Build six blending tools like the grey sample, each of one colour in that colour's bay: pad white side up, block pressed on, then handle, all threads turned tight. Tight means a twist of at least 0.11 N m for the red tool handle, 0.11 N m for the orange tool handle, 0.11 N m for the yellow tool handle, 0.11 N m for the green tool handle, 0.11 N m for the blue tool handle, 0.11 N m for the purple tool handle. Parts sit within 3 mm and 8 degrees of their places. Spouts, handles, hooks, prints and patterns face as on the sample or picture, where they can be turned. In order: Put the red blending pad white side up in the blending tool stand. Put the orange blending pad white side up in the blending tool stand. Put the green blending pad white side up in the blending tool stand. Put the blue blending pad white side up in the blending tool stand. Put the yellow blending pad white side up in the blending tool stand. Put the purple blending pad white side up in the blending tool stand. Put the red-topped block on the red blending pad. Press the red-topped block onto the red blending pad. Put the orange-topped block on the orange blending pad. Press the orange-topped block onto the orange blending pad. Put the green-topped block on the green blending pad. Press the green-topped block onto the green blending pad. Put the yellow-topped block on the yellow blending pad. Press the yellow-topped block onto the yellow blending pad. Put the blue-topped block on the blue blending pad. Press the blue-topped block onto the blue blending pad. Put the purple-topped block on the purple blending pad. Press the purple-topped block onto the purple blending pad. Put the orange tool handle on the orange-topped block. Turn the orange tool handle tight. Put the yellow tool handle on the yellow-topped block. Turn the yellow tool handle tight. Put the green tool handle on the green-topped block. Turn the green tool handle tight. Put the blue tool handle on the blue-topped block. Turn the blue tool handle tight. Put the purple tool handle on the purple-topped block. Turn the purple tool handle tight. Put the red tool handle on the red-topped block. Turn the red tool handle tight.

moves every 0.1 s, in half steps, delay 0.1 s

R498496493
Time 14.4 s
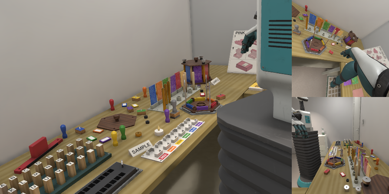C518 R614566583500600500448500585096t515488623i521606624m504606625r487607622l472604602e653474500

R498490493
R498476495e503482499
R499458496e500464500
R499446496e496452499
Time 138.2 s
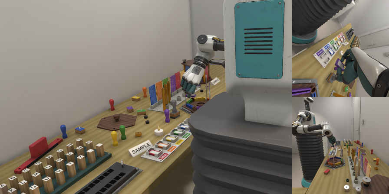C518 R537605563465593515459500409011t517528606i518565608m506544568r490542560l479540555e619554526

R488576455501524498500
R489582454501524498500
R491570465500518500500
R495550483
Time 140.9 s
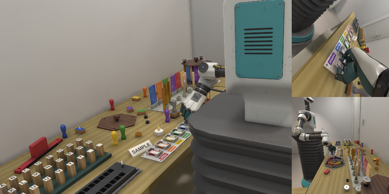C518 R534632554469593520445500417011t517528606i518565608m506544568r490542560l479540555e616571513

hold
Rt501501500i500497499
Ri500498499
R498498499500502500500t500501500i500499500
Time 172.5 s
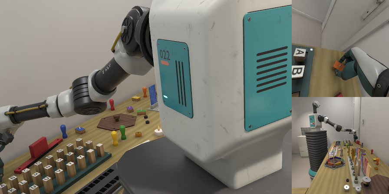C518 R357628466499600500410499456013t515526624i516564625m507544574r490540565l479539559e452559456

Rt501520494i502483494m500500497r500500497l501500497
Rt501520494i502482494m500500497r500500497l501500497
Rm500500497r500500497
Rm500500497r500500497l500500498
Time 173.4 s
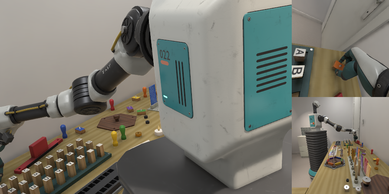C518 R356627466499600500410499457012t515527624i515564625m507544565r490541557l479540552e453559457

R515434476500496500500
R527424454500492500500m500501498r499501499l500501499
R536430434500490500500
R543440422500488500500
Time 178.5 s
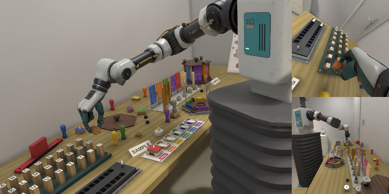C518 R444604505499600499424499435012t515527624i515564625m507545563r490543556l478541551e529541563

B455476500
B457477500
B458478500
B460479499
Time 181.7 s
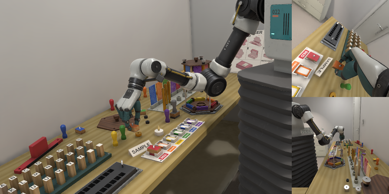C518 R478609508500600500438500422012t516527624i515564625m507545563r490543556l478541551e560587552

R610520482500492500500
R606530489500492500500
R574540495
R533542497t501519494
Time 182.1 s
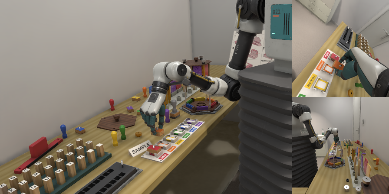C518 R501616504499600500442500418012t516527624i515564625m507545563r490543556l478541551e583595551

R507530498
R501516498501498498500
hold
hold
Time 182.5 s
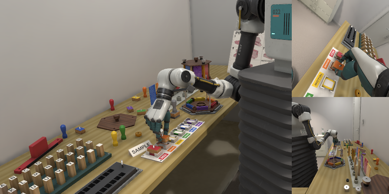C518 R502621504500600500443500418012t516527624i515564625m507545563r490543556l478541551e585595551

R501498498
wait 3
R501502498500498500500
R501506498
R501510498499498502500
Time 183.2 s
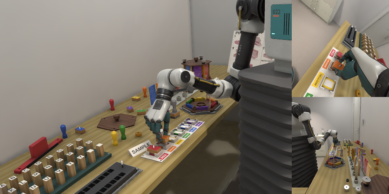C518 R502622504500600500444500417012t516527624i515564625m507545563r490543556l478541551e585595551

R503512499
R503512499
R501508498
R501504498
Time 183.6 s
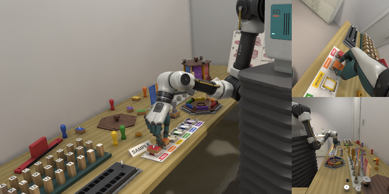C518 R502624504500600500444500417012t516527624i515564625m507545563r490543556l478541551e586595551

hold
Rt500519494
hold
hold
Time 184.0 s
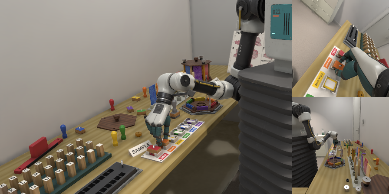C518 R502625504499600500444500417012t515527624i515564625m507545563r490543556l478541551e586595551

hold
hold
R502496501
hold
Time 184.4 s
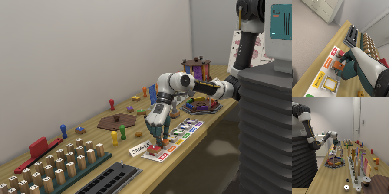C518 R502625504499600500444500417012t515528624i515564625m507545563r490543556l478541551e586595551

hold
hold
Rt501510498i502490498
R501498498500502500500t501500500i500499500
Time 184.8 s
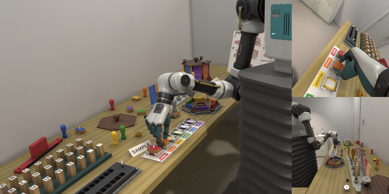C518 R502625504499600500444500417012t515528624i515565626m507545563r490543556l478541551e586595551

R501496498t500498500i500502500
R503494499t500496500i500504500
R503488499t500496500i500504500
R500484500500498500500
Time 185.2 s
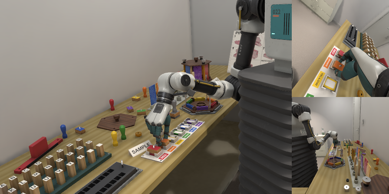C518 R502624505500600500443500418018t515524624i515569626m507545563r490543556l478541551e586595551

R500480500t500499500i500503500m500499505r500498504l500500503
R500482500500498500500m500498507l500499503
R500488500m499498507r500498507l501498506
Rm499500506r500500504
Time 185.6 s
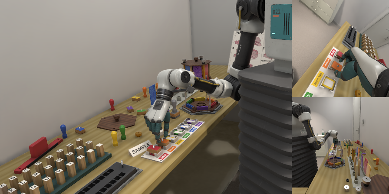C518 R502621505500600500445499417020t515523624i515571626m507543568r490541559l478541554e585595552

Rm500500502r500500504l500500503
Rm500500502r500500502l500500502
Rt500505500i500492499m500500503r500499503l500500502
Rt500511500i501487499
Rt500511500i500491500
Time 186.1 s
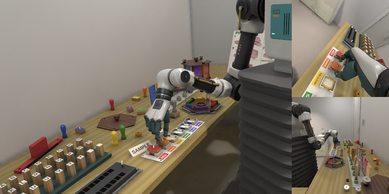C518 R502621505500600500445499417015t515525624i515568626m506543573r490540565l478539559e585595552

Rt500503500i500495500
Rt500503500i500498500
R503498499t500502499i501496499m500500499
R503502499t501509498i502491497m500500497r500500498l501500499
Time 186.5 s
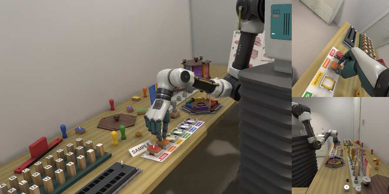C518 R502621505500600500445499417004t515533624i516560625m506543575r490540566l478539559e585595552

R501508498t500502499i500497499m500500499r499500500l501500500
R501512498t501507498i501493498m500500499r500500498l500500499
R503514499t501512495i502487495m500500497r500500497l500500497
R503518499t501515495i502486494
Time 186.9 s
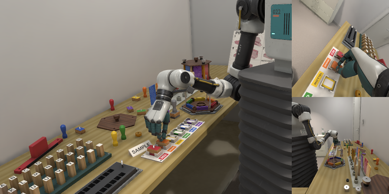C518 R502622505499600499445499417000t516537623i517555624m506543573r490540565l479539559e585595552

R503524499m500500497r500500497
R502530501m500500497r500500497l501501498
R502532501m500500497l501501498
R502534501t501513496i502488495m500500497r500501497l501501498
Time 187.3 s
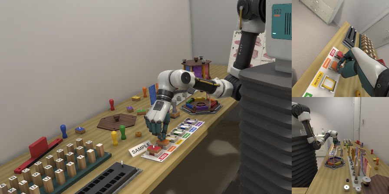C518 R502622505498600499445498417000t515539622i517553623m506544568r490540560l479540555e585595552

R502536501t501512496i502489496m500500497l500500498
Rm500500497r500501497l500500498
Rt501511496i502490496m500500497l500500498
Rt501510497m500501498r500501498l500501498
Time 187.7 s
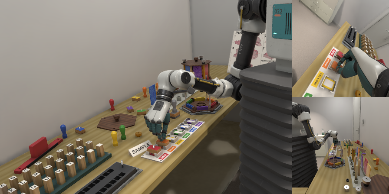C518 R502622505498600499445498417000t516538622i517553623m506544565r490541557l479541552e585595552

Ri501492497
Rt500512496i501490496m500501499r499502499
Rt501513496i502489496
hold
Ri502489495
hold
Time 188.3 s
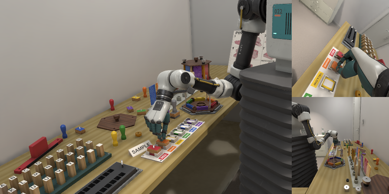C518 R501622505498600499445498417000t517538622i518552623m507545563r490543556l478542551e584595552

Rt500512497i501491496
Ri501490496
Rt501513496i502489496
hold
R502532501t501509497i502492497
R504520499t500503499i500497499
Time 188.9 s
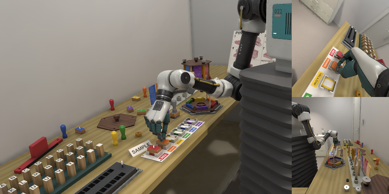C518 R501622505498600499445498417000t517538622i518553623m507545563r490543556l478542551e584595552

R504504499t499499500i499501500
R504492499503500497500t499497500i499504500
R504478499t500497500
R503472499t500498500
